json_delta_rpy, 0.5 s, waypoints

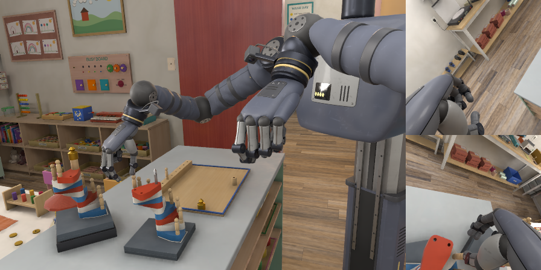R 553 -318 222, -10 0 -99, 99 4 -10, 28, tips 14 27 125, 23 69 125, 6 70 126, -10 40 66, -22 39 60. L 453 115 353, 0 0 -100, -98 -18 0, 9, tips 18 -30 106, 18 -64 107, 7 -44 74, -10 -40 66, -22 -39 59. Base. Camera 782 494 541, -49 -83 -26, -85 52 -5

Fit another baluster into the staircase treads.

{"right": {"position": {"x": 0.0, "y": 0.0, "z": 6.0}, "rotation": {"roll": -0.1, "pitch": -0.5, "yaw": 0.1}, "grip": 0.31, "thumb": {"thumb_x": 0.3, "thumb_y": -1.8, "thumb_z": -0.1}, "index": {"index_x": 0.0, "index_y": 0.5, "index_z": 0.0}, "middle": {"middle_x": 0.0, "middle_y": -0.1, "middle_z": 0.0}, "ring": {"ring_x": -0.1, "ring_y": 0.2, "ring_z": -0.3}, "little": {"little_x": 0.3, "little_y": -0.1, "little_z": 0.0}}, "left": {"position": {"x": -0.9, "y": -0.5, "z": 0.1}, "thumb": {"thumb_x": 0.0, "thumb_y": 0.3, "thumb_z": 0.0}, "index": {"index_x": -0.1, "index_y": 0.1, "index_z": -0.2}, "middle": {"middle_x": 0.0, "middle_y": -0.2, "middle_z": -0.2}, "ring": {"ring_x": -0.1, "ring_y": 0.0, "ring_z": -0.2}, "little": {"little_x": 0.4, "little_y": -0.5, "little_z": -0.3}}}
